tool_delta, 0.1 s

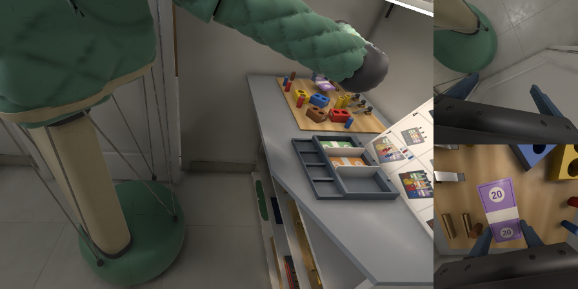R 527 462 1056, 0 100 1, -97 0 -23, 59. L -624 650 910, 0 100 0, -77 0 63, 110. Base. Camera 1306, 5 65 75, 100 -7 0

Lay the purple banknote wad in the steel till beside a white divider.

R547518475499499488490 L500500500 B500500500
